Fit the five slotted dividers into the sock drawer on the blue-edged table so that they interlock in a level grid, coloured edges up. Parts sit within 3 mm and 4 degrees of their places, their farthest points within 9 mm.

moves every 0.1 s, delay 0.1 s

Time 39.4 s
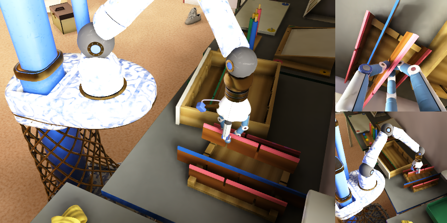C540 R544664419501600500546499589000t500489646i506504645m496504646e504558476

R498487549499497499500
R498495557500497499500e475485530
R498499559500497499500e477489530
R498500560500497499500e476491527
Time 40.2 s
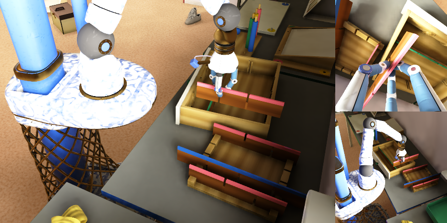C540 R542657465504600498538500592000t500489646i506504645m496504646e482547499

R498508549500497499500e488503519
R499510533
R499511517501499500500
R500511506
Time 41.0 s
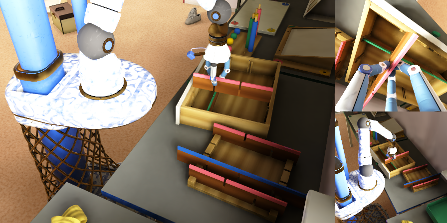C540 R541664487505600498534500594000t500489646i506504645m496504646e479549509

hold
hold
R501501500
R501503500
R501504500501500500500
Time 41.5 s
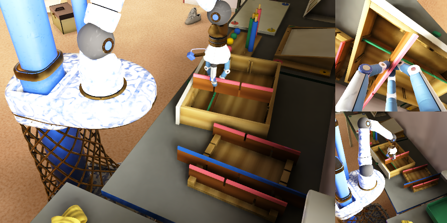C540 R541665487505600498534500594000t500489646i506504645m496504646e480550509

R501504500
R501506500
R500508500
R500506500
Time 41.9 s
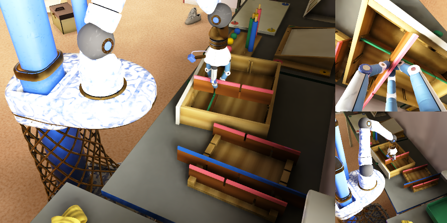C540 R542667487505600499534499594000t500489646i506504645m496504646e481550508

hold
R500500500500500500500
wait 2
R501500500
R502500500499500500500
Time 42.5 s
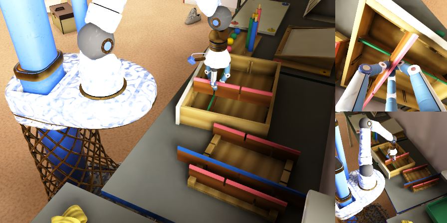C540 R542669487504600499535499594000t500489646i506504645m496504646e483551509

hold
Rm530481470
hold
hold
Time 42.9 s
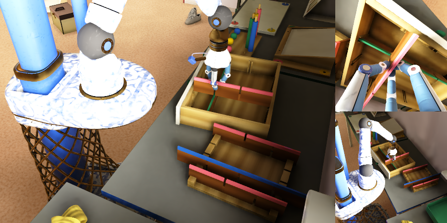C540 R542669487504600498535500594000t500489646i506504645m496504645e483552509

hold
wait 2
R499502500
R499503500
R499504500
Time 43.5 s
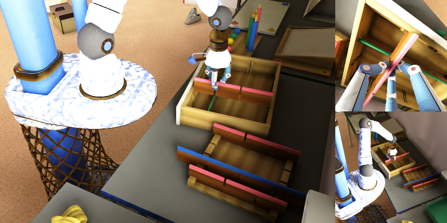C540 R542669487504600498535500594000t500489646i505504644m496504646e483552509

R500505500
R500506500
R500508500
R500510500
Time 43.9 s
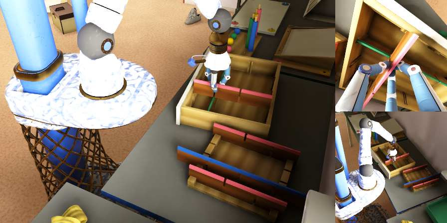C540 R542672487504600498535500594000t500489646i505504644m496504646e484553509

R500511500e507507504
R500510500
R499508500
hold
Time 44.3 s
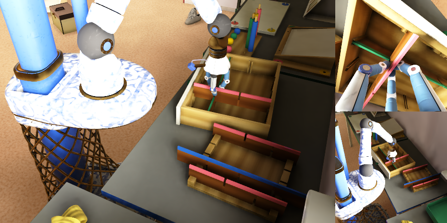C540 R542676487504600498534500594000t500489646i505504644m496504646e487555511

hold
hold
R500501499t500514492i483490488m517489487
Rt500501500i499500500m501500500
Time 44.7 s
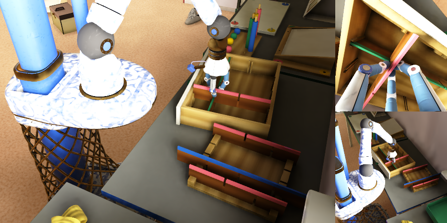C540 R542677487504600498535500594000t500489646i505504644m496504646e487555511

R500501500t500499500i501500500m499500500
Rt500499500i501500500m499500500
Rt500498499i501500499m499500499
R500499500t500498499i502501499m499500499
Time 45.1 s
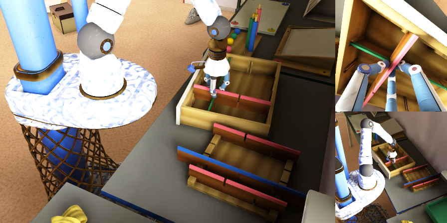C540 R542677487504600498535500594005t500487647i507506645m493506647e488555510

R500494500t500491499i508504500m490505499
R500488500t500486500i513507501m485507500
R501482498500500501500t500489501i512506502m486507501
R501479497t500495501m491504501
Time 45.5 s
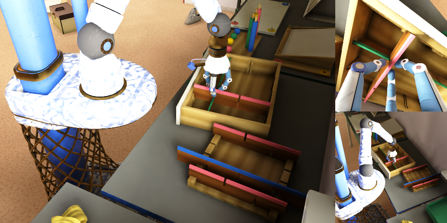C540 R542674487504600498535500594025t500476646i516510645m484510646e486554510

R502482494501500502500i504502501
R502488491501500503500
R503495490501500503500
R503500492501499502500i501500500
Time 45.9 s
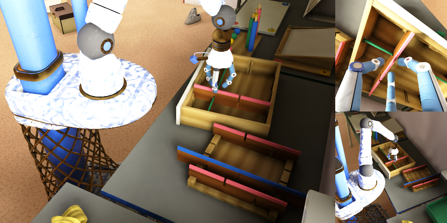C540 R543667484501600500534500594035t500474647i521513647m478513647e484552508

R502503495
R501504498
R500505500
R500505500
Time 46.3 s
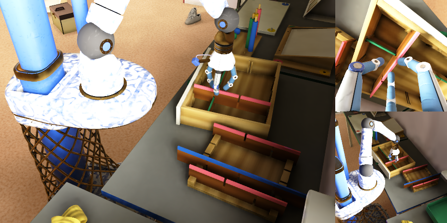C540 R543668482500600500534500594036t500474647i522513647m478513647e487552507

R500506500e504505505
R500509500e505506505
R500511500
R500511500
